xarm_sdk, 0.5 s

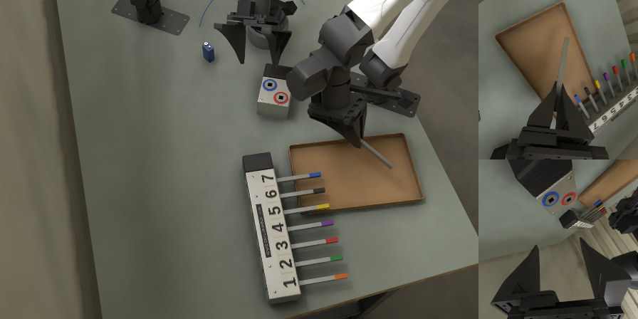R 185 51 138, 72 20 -66, -1 96 29, 75. L 257 302 89, 27 30 -91, 96 -17 23, 7. Camera 803 286 985, -41 -19 -89, -41 91 -1
right.set_servo_cartesian([184.8, 51.4, 138.2, 156.5, 43.9, 163.6])
right.set_gripper_position(850)
left.set_servo_cartesian([256.8, 301.9, 88.7, 166.0, -19.5, 84.7])
left.set_gripper_position(79)

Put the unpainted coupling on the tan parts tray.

right.set_servo_cartesian([215.8, 20.2, 156.7, 149.1, 32.5, 149.4])
left.set_servo_cartesian([257.0, 318.7, 51.0, 175.0, -24.8, 74.8])
left.set_gripper_position(0)
